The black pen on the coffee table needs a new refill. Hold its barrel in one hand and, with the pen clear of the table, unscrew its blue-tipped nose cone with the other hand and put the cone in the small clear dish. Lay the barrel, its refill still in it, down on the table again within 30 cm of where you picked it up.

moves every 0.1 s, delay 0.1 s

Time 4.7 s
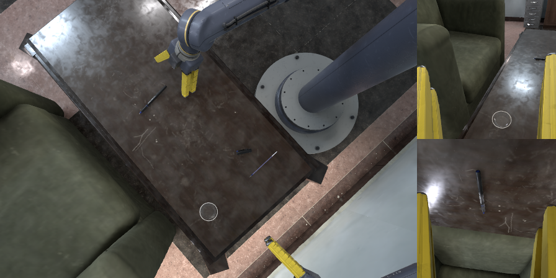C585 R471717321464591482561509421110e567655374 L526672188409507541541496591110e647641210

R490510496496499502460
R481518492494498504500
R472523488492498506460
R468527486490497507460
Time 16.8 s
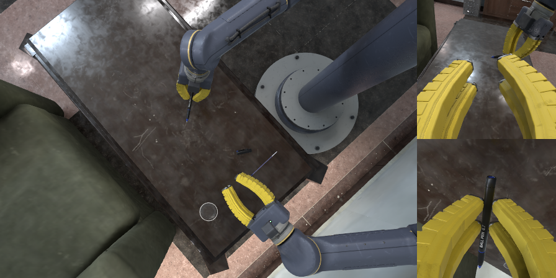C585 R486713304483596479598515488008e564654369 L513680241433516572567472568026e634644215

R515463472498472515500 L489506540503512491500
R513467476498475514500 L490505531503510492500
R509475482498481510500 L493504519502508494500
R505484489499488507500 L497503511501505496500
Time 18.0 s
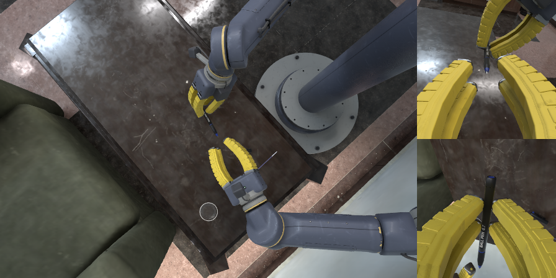C585 R494693289472589463584541536008e564654377 L507683263453521586581471551026e616644216

L496504521478510541500
L495505521477511543500
L495506520477510542500e495507516
L496507518479509539500e496507516
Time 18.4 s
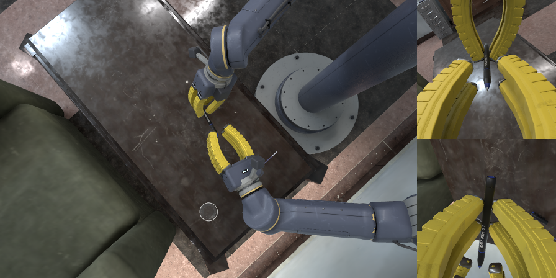C585 R494693289472589463584541536008e564654377 L505685272454521586585538536026e614646221

L497506514484507529500
L497504508490505519500
L499501504495502509500
hold
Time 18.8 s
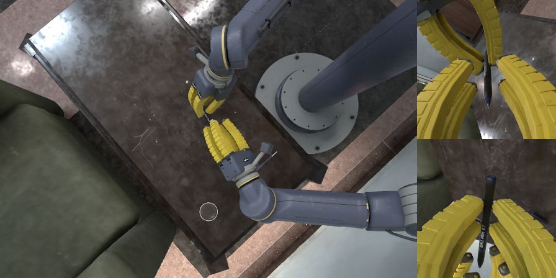C585 R494693289472589463584541536008e564654377 L503687277454520586565573518026e613648226

L500500499500500500500
hold
L500500500
hold
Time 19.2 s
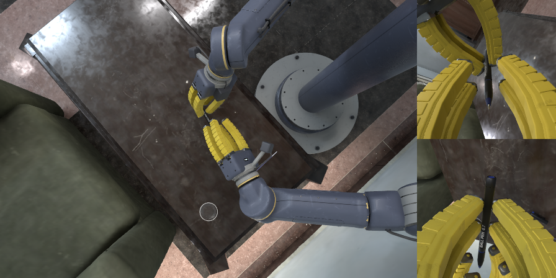C585 R494693289472589463584541536008e564654377 L503687277454521586565574517026e613648226

L500501501
L499502502500500500474
L499501502
hold
hold
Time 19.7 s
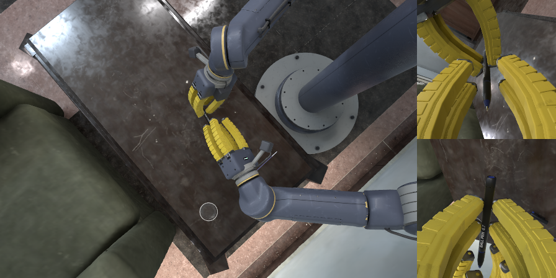C585 R494693289472589463584541536008e564654377 L503688278454521586565574517026e612648227

hold
hold
hold
hold
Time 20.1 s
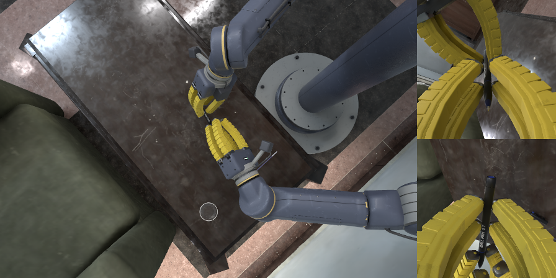C585 R494693289472589463584541536008e564654377 L503688278454521586565574517007e612648227

hold
hold
R500500500500500500510
hold
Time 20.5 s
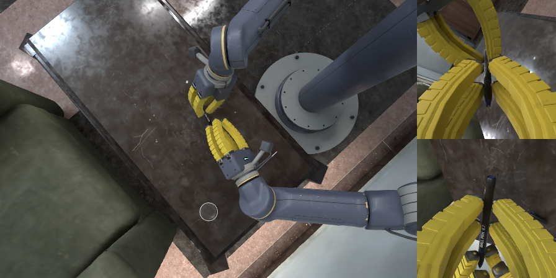C585 R494693289472589463584541536008e564654377 L503688278453521586565574517006e613648227

hold
hold
R500501500
R499502499
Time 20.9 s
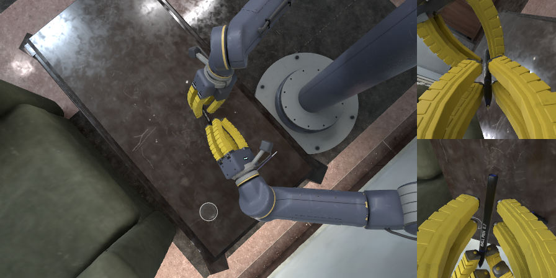C585 R494694289472589463584541536018e564654377 L503688278454521586565574517006e612648227

R499502499500500500482
hold
hold
hold
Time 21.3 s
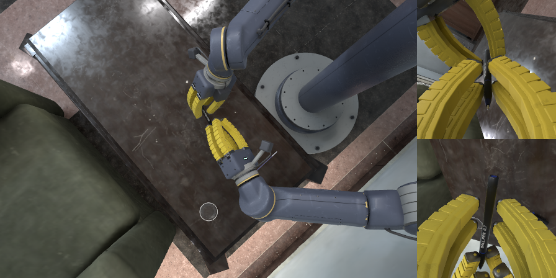C585 R493694289472589463584541536018e564654377 L503688278454521586565574517006e612648227

hold
hold
hold
hold
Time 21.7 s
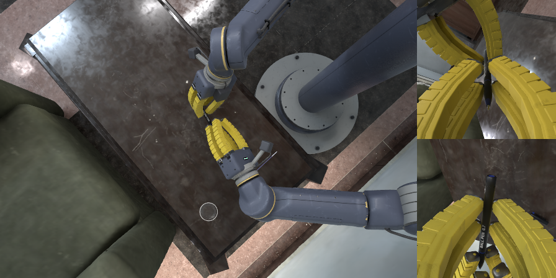C585 R493694289472589463584541536008e564654377 L503688278454521586565574517006e612648227

hold
hold
L500500500503499495500
L499499500506498489500
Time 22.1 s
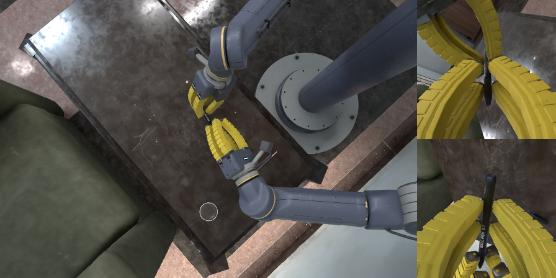C585 R493694289472589463584541536007e564654377 L503688278454521586566573518006e612648227

L498498499509496483500
L498498499512494477500
L497498499516493470500
L496498498519492464500
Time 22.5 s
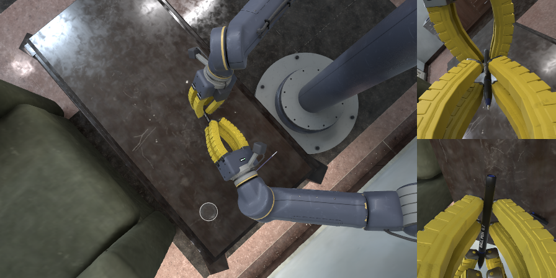C585 R493694289472589463584541536007e564654377 L502687278453521586582548533006e612648226

L495499497522490459500e495499501
L494500497524489455500e495500502
L494501497525488453500e494499501
L495503496525488452500e494498499
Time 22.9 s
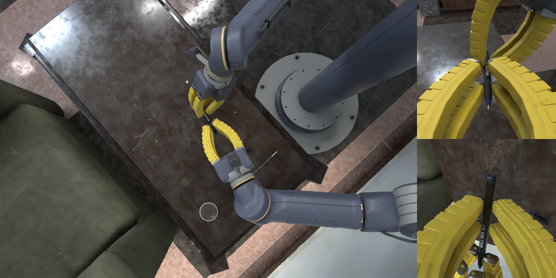C585 R493694289472589463584541536007e564654377 L500687276454520586584479550006e609647226

L496504497525488452500e494498500
L496505497526489452500
R500500500 L498506497526489452500
L499506498525489452500
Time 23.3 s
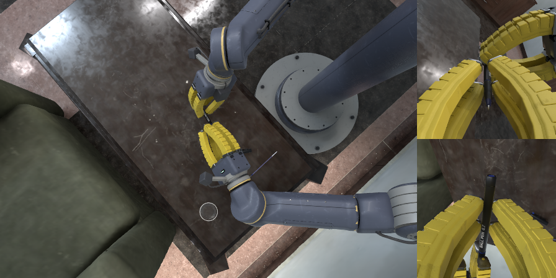C585 R493694289472589463584541536007e564654377 L498688275454520586536415539006e606646226

L500506498524489452500
L501507499525489452500
L503507499525488452500e501501502
L504506500525488452500e503502502
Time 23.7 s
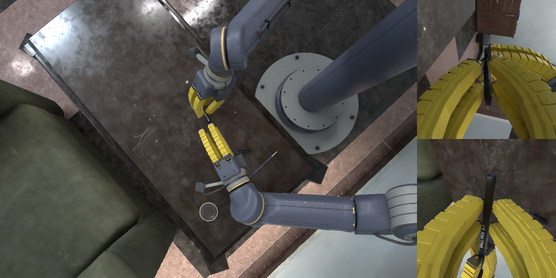C585 R493694289472589463584541536007e564654377 L498691274454520586465406503006e605645225

L505505501525489452500e503501500
L505505502525489453500
L506503503525489453500
L506502503526489452500
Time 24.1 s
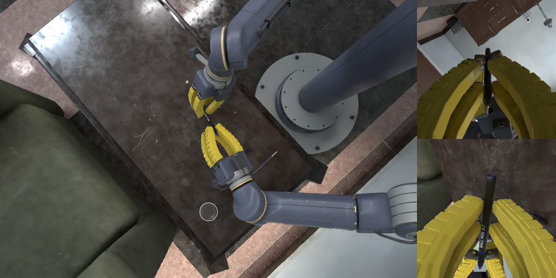C585 R493694289472589463583541537007e564654377 L500694275453521586417457465006e606646226

L506500503526489452500
L506499503525489453500
L506497503525489452500
R500500500500501500500 L506497503526489452500e506500497
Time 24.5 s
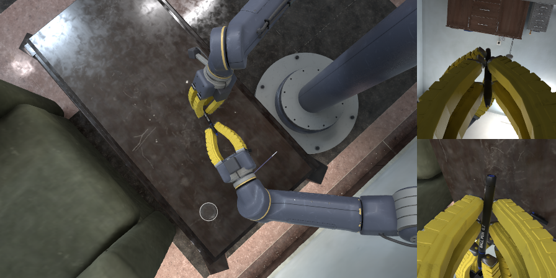C585 R493694289472589463584541536007e564654377 L502694276453521586422535449006e608646224

L505496503526489452500e505500498
L504495503526489452500
L502494502525489453500
L501493502524489454500
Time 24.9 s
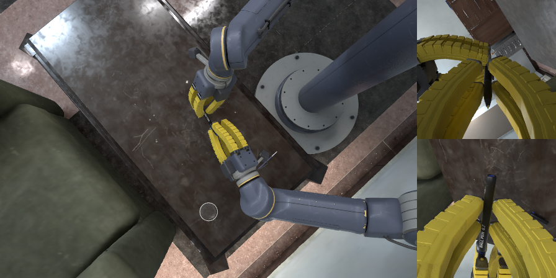C585 R494694289472589463584541536007e564654377 L504692277453521586477591466006e611645222

L500494501521491462500
L500496501515494473513
L500498500508497485500
L500499500503499495500
